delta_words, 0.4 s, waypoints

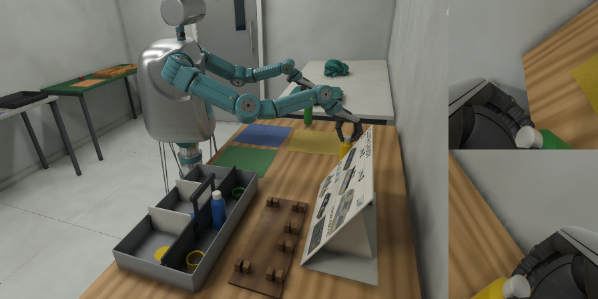R 439 533 1071, 3 100 0, 99 -3 -12, 20, tips 14 28 124, 21 64 126, 4 62 124. L 412 536 1566, 3 100 0, -99 3 12, 20, tips 15 -28 124, 21 -64 126, 4 -63 125. Base. Camera 678, -4 45 89, 100 9 0

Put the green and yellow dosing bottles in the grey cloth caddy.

R left 74 up 37 near 1 ccw 11 close 15t503523493i499482494m500496499 L left 38 up 40 near 48 cw 8 close 15t502478493i499516495m500506498 B500500500
